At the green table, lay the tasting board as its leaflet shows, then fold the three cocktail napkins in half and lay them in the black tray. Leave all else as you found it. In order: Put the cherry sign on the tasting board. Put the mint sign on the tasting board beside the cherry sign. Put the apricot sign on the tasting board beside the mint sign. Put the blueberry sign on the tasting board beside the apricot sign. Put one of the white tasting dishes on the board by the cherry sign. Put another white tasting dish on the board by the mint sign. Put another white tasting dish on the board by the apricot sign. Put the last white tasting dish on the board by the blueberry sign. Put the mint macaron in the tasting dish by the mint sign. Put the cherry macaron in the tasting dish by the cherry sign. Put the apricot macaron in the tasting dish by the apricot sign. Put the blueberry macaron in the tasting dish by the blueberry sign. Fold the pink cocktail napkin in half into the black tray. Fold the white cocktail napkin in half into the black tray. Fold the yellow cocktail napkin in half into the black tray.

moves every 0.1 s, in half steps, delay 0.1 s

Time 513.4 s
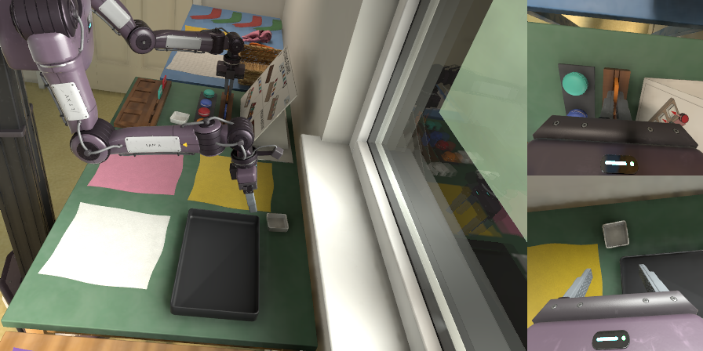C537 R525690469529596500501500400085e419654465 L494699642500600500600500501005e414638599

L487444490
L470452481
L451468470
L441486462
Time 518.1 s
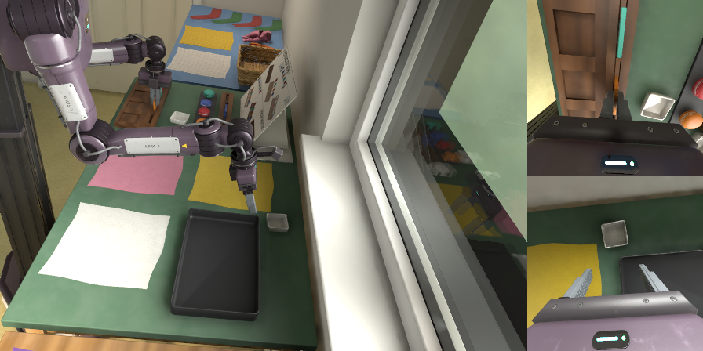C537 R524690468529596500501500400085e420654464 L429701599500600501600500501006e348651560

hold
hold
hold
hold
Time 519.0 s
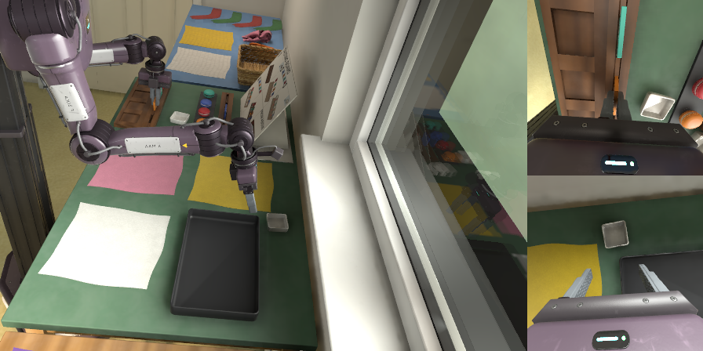C537 R525690469529596500501500400085e420654465 L429701599500600500600500501005e349651558

L497478498e498500508
L498478496e500500509
L498480499e504500505
L499482502e506502501
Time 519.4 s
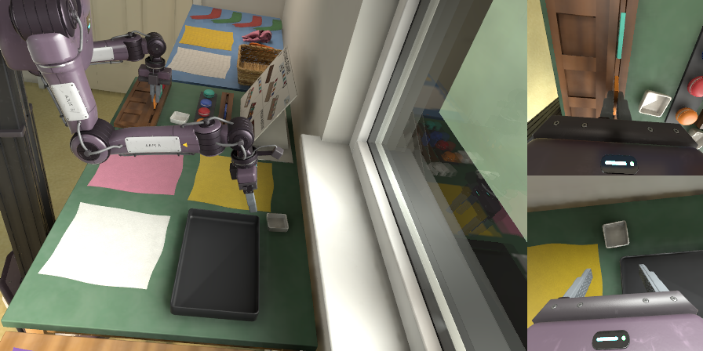C537 R524689469529596500501500400085e419654465 L429697599500600500600500501005e348651559

L499486502e506502501
L498490499e503502502
L498494499e503502502
Le503502502
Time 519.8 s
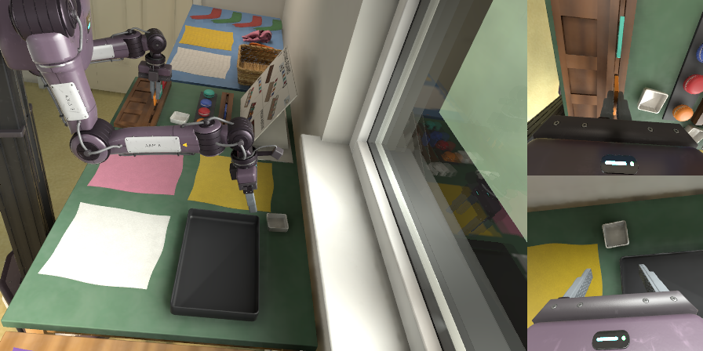C537 R524690469529596500501500400085e419654465 L429694599500600500600500501005e349651559

hold
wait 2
Le493500521
Le487502536
Le487502539
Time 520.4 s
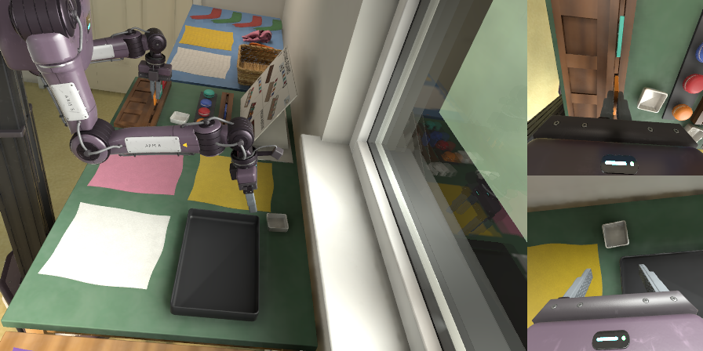C537 R525690469529596500501500400085e419654465 L429694599500600499600500501005e348651560

Le491500536
Le493500537
L497500501496500500500
L497502501487500499500
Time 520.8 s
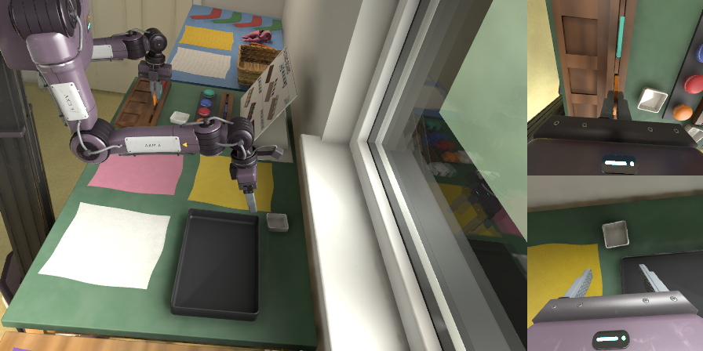C537 R524690469529596500501500400085e419654465 L429694599500600499600500501005e346651567

L500504500478500502500
L498508499472500500500e559510460
L497510501478500499500
L497510501
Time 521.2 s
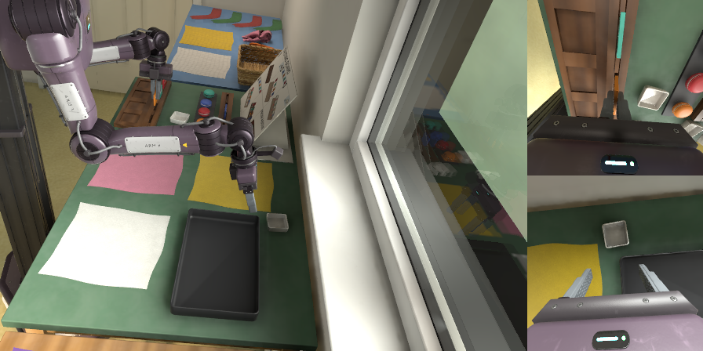C537 R524690469529596500501500400085e419654465 L429695600500599484600500501005e354653560

L497510501499500502500
L497506501
L497504501
hold
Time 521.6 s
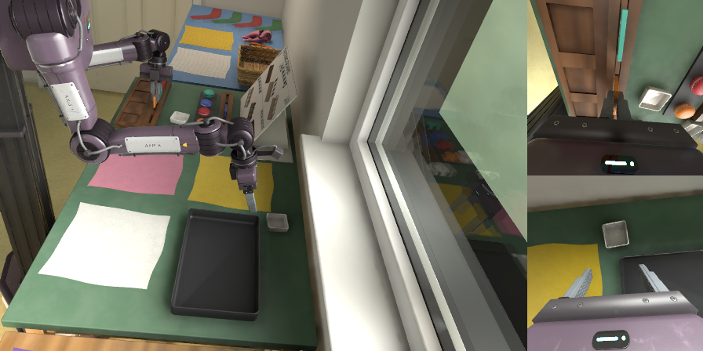C537 R524690469529596500501500400085e419654465 L429697600500598480600500501005e357653558

L500500500
hold
hold
hold
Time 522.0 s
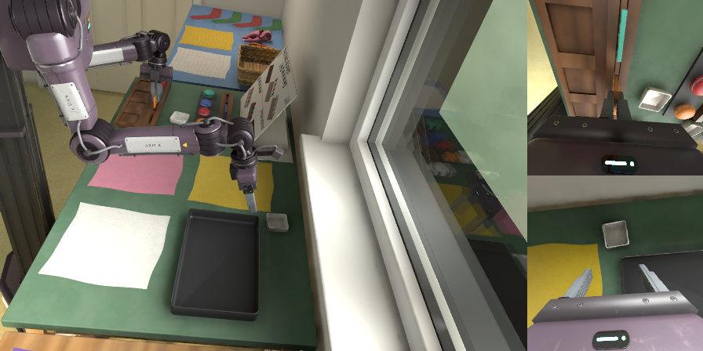C537 R524690469529596500501500400085e419654465 L429698600500598480600500501005e357653558

L498500499
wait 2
L498502499
hold
L497504501
L497504501
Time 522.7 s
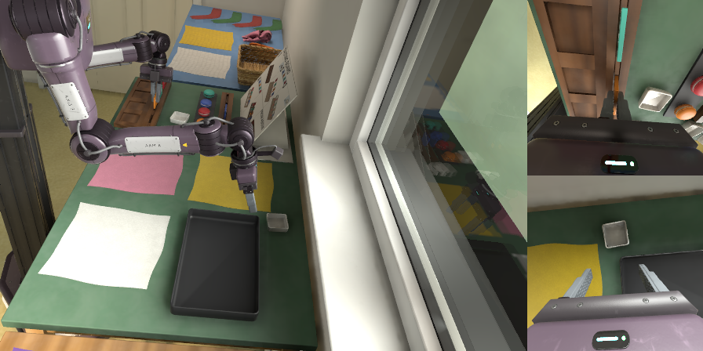C537 R524690469529596500501500400085e419654465 L429698600500598480600500501005e357653558

L498504499e499502506
L498504499e501502507
Le502502504
hold
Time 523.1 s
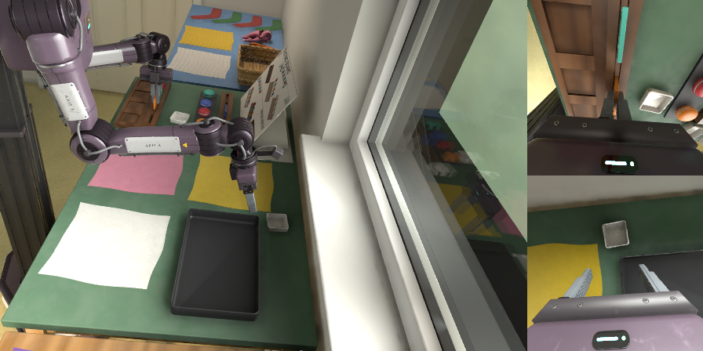C537 R524690469529596500501500400085e419654465 L429699599500598480600500501005e356653558

hold
L497502501
L497504501
L497510501
L497514501
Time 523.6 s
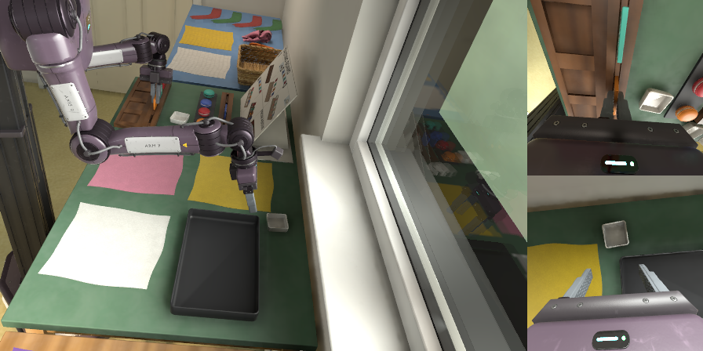C537 R524690469529596500501500400085e419654465 L429700599500598481600500501005e356653558

L497516501
L499520502e503500502
L498520503e503502502
L497516505498500499500e505502498
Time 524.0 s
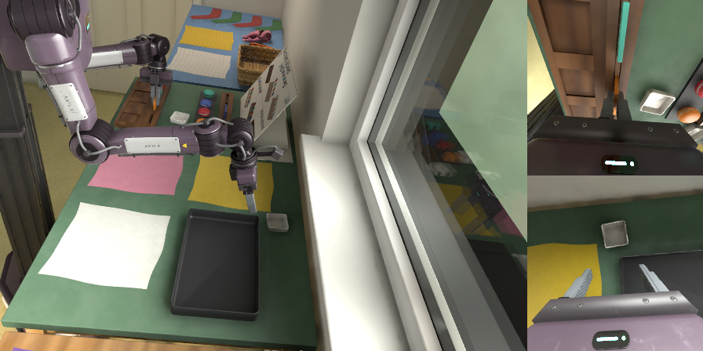C537 R524690468529596500501500400085e419654465 L429701599500598481600500501006e356653558

Le505500496
hold
hold
hold
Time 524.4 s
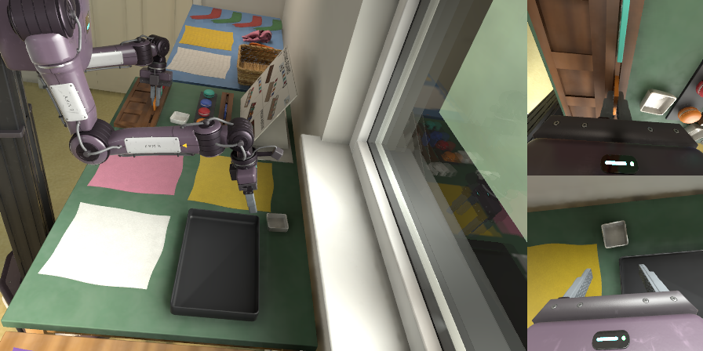C537 R524690468529596500501500400085e419654464 L429702599500598480600500501005e356653558

hold
Le500502512
hold
Le497504517
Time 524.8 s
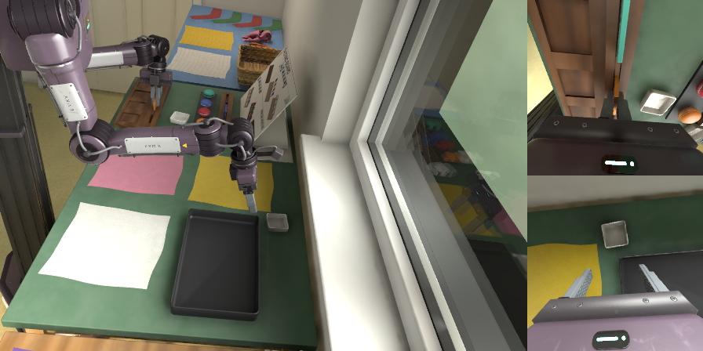C537 R524690468529596500501500400085e419654464 L429702599501598480600500501005e356653559

L497506505
L497504505
L498502503
L496498502
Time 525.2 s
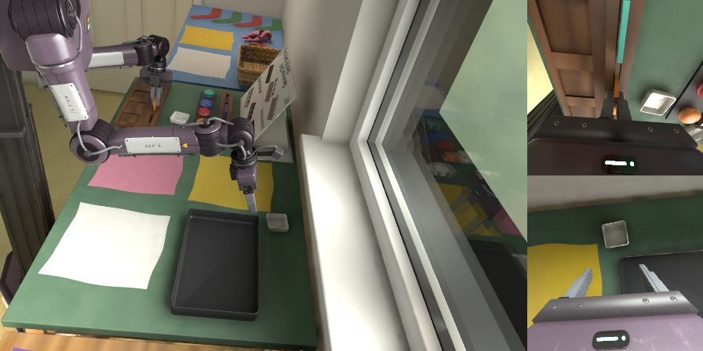C537 R525690469529596500501500400085e419654465 L429702599500598480600500501005e355654561

L497494501
L498492499
L498490499
L497490498
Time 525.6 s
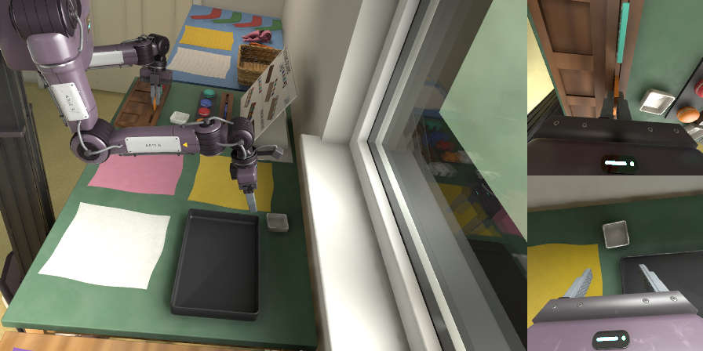C537 R525690469529596500501500400085e419654465 L429700599501598480600500501005e355654562

L498490499
L497492501496500500500
L498496499487500499500
L499498497482500499500
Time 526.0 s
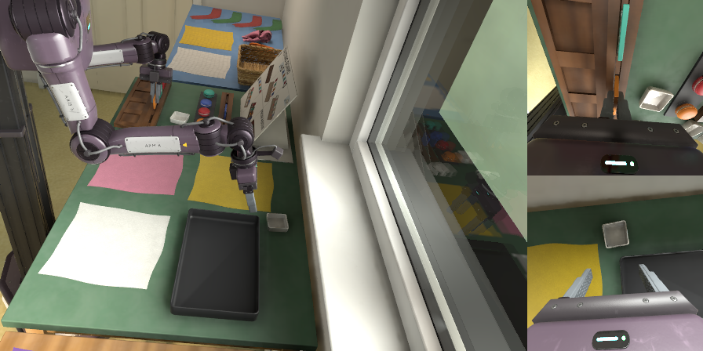C537 R524690469529596500501500400085e419654465 L429699599501597478600500501005e355654562

L500498500481500501500
L499498502481500501500
L498500499487500499500
L498500499491500500500
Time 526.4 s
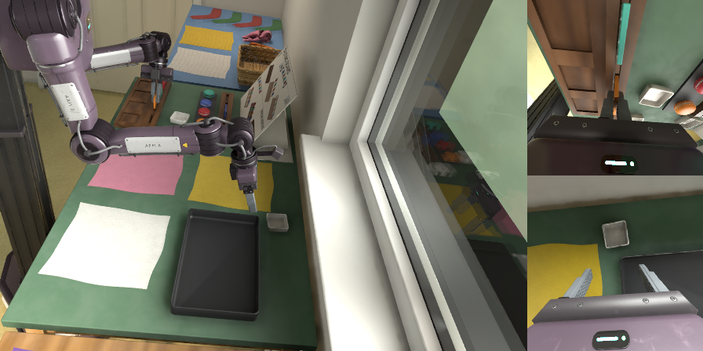C537 R525690469529596500501500400085e419654465 L429699599501593464600500501005e363655560

L497500501
L497502501
hold
L498500499
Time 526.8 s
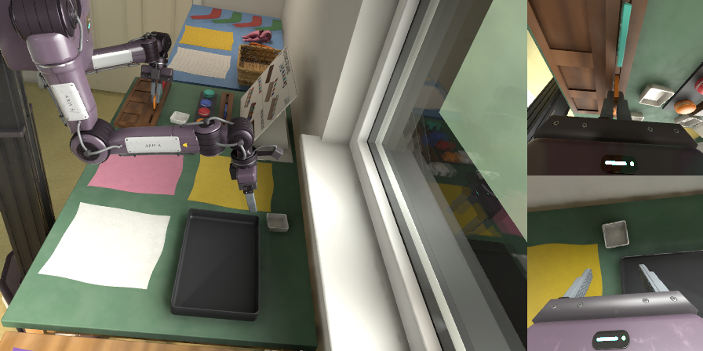C537 R524690469529596500501500400085e419654465 L429699599501592461600500501005e364655559

hold
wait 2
L497502501
L497504501
L498504499
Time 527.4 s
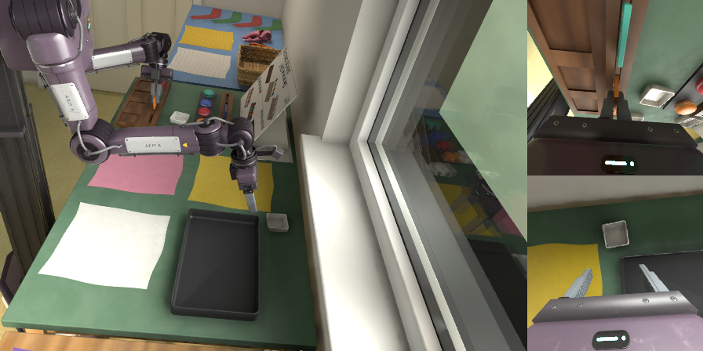C537 R524690469529596500501500400085e419654465 L429699599501592461600500501005e364655559

L500504500
L498504499
L498504499
hold
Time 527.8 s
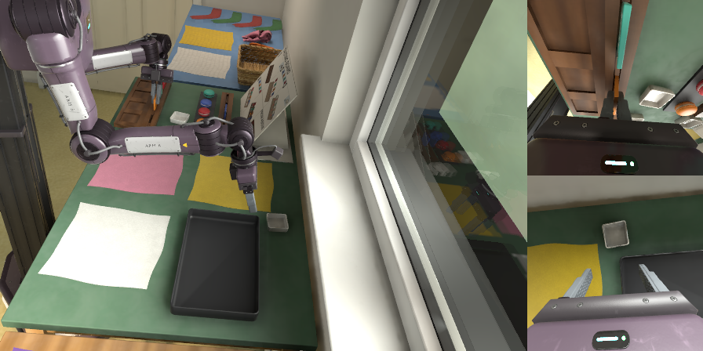C537 R524690469529596500501500400085e419654465 L429700599501592462600500501005e365655559

L498506499
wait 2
L498502499
L497498498e498500508
L497496498
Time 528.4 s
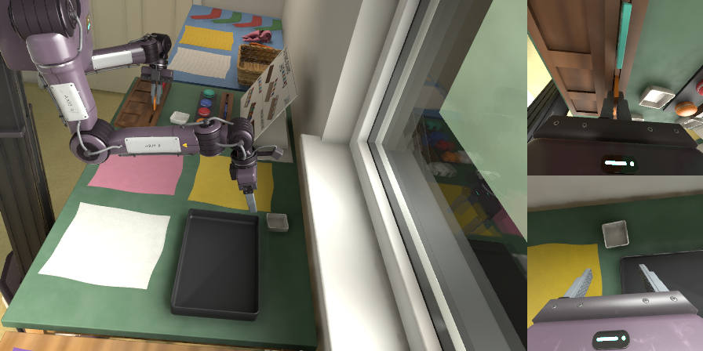C537 R524690469529596500501500400085e419654465 L429700599501592462600500502005e365655559

hold
L498500499
L498504499
L498504499
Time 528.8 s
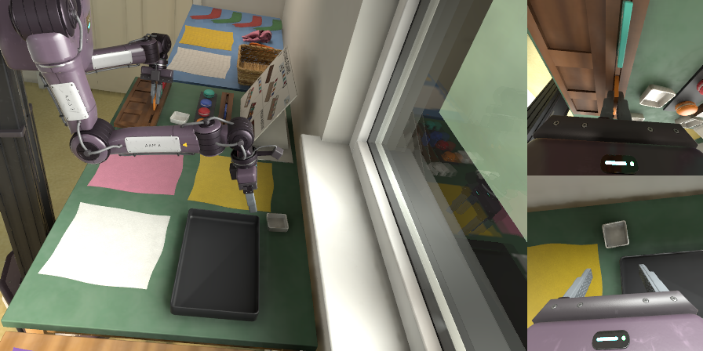C537 R524690469529596500501500400085e419654465 L429700598501592461600500501005e364655560

L497504501
hold
hold
hold
L500502500
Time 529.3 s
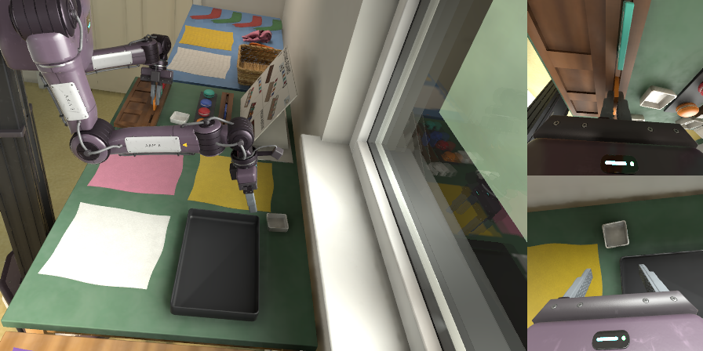C537 R524690469529596500501500400085e419654465 L429701598501592461600500501005e364655559

L500506500e501502507
L500506500
L497506501
L497506501
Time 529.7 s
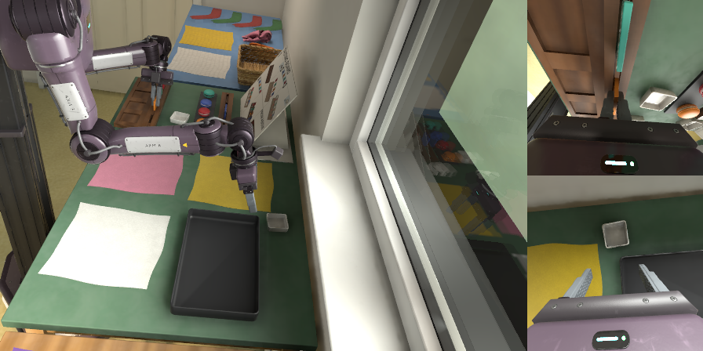C537 R524690469529596500501500400085e419654465 L429702598501592461600500501005e364655560

L498506499
hold
L498504499
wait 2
L498502499
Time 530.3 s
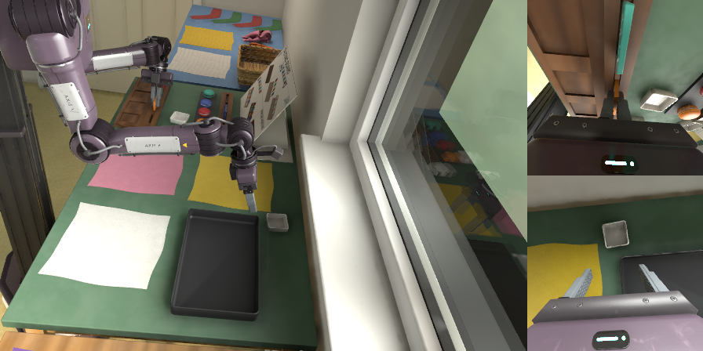C537 R524690469529596500501500400085e419654465 L429703598501592461600500501005e365655560

L498500499503500499517
hold
L498500499500500500500
hold
hold
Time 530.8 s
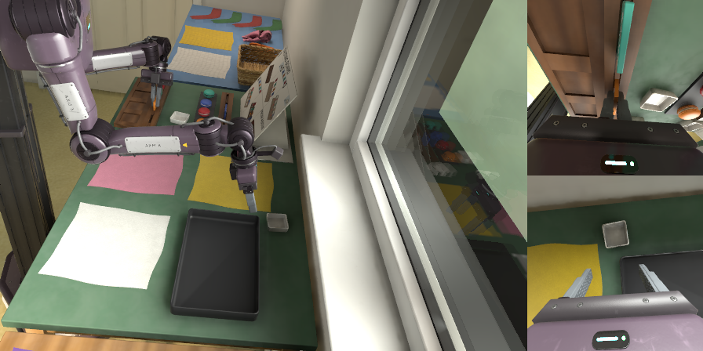C537 R524690469529596500501500400085e419654465 L429703598501592462600500501006e364655560

hold
hold
hold
L498488503507500499500
L499474506516500500500
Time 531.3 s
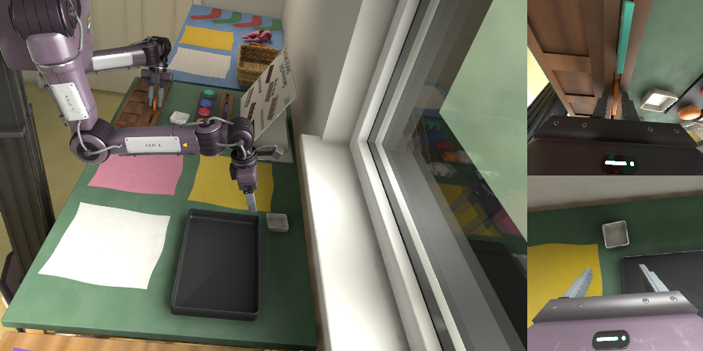C537 R524690469529596500501500400085e419654465 L429703598501592462600500501022e364655559

L499464506523500499500
L499458506528500500500
L505454507530500501500
L517456507528500500500
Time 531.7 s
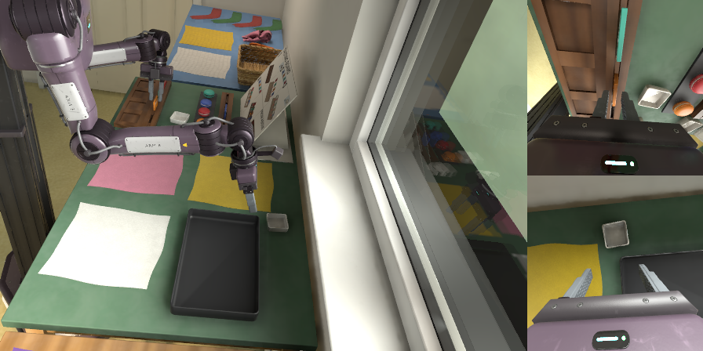C537 R524690469529596500501500400085e419654465 L429694600500598480600500501022e353654568

L543470506521500500500
L568486506512500500500e552510559
L582494505e574512544
L583496503503500499500e579510526
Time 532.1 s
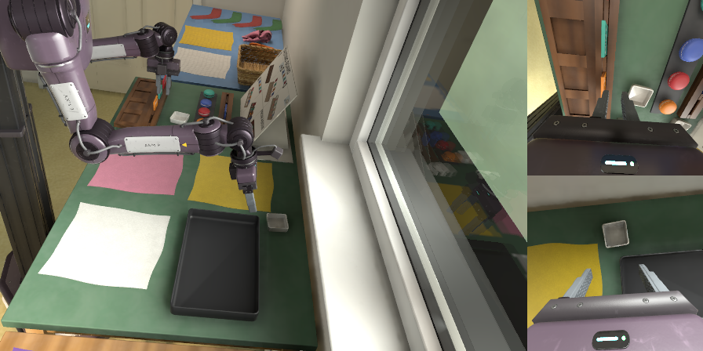C537 R524689469529596500501500400085e419654465 L438689601500600493600500501022e356655579

L580498504503500499500e580504518
L580498504503500499500
L580498504504500498500
L580498504504500498500
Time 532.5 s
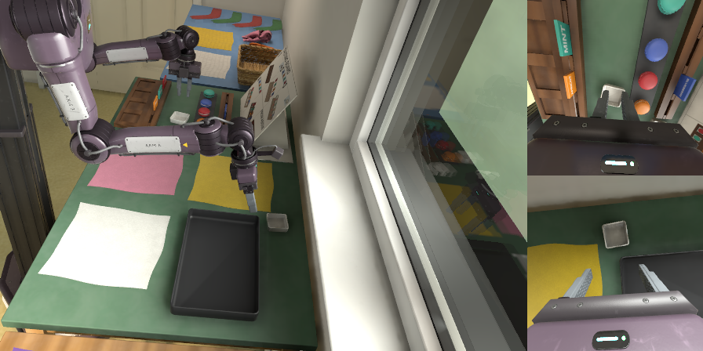C537 R525690469529596500501500400085e419654465 L457689602500600496600500502022e373656585

L582498505504500500500
L583498503504500500500
L583498503504500498500
L580500504504500498500
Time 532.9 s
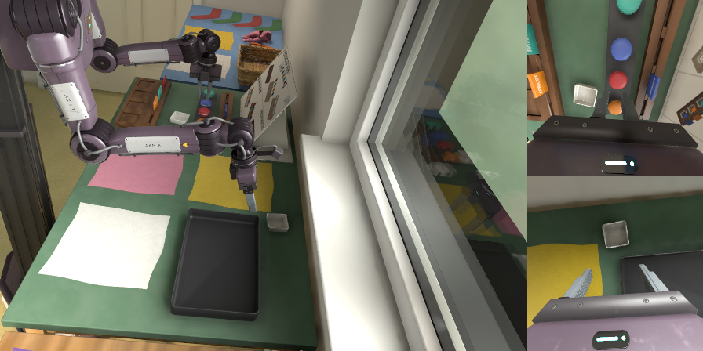C537 R525690469529596500501500400085e419654465 L478689604499600499600501501022e395652586

L576508504
L569518504504500498500
L543538501
L516554500
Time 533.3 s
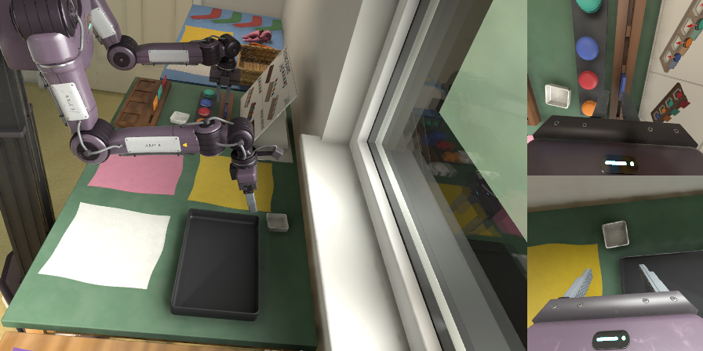C537 R525690469529596500501500400085e419654465 L494692605500600502600500501022e408647584

L500552500
L496540500
L496522500
hold
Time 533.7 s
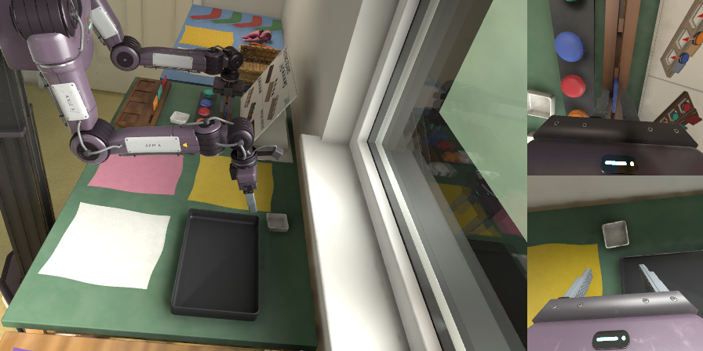C537 R524690469529596500501500400085e419654465 L495702604500600502600500501022e408647582

hold
hold
L497498501497500501497
L497498501497500501495
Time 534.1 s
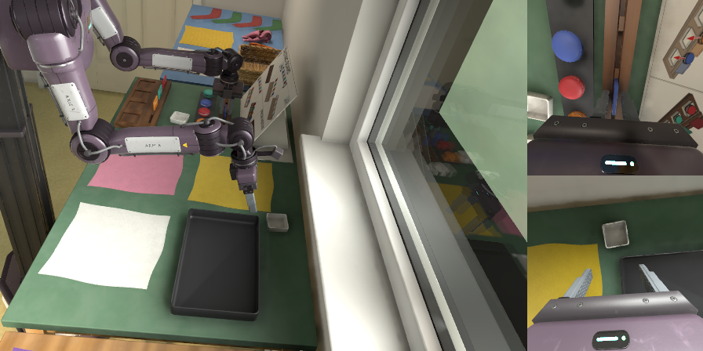C537 R524690469529596500501500400085e419654465 L495703605500600501600500501022e408647582

L498498499
hold
hold
L497498501498500499495
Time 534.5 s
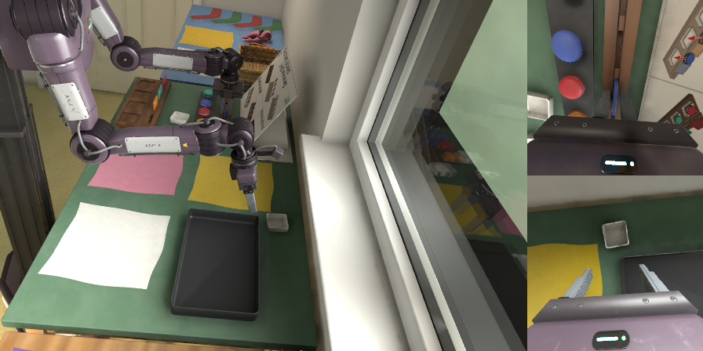C537 R525690469529596500501500400085e419654465 L495703604500600500600500501017e408647581

hold
L498498499500500500496
hold
L497498501500500500497
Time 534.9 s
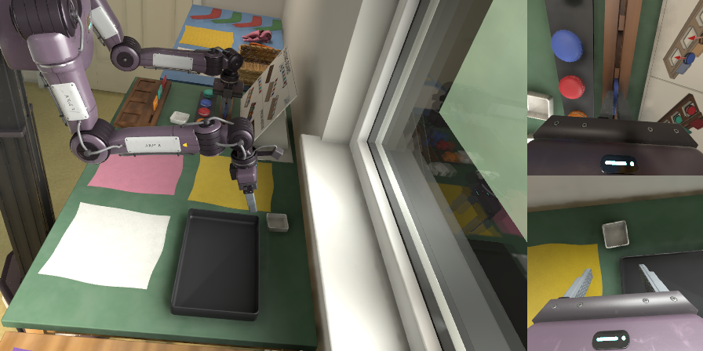C537 R524690469529596500501500400085e419654465 L495703604500600500600500501007e408647581

hold
hold
hold
L498482499
L497462498500500500504
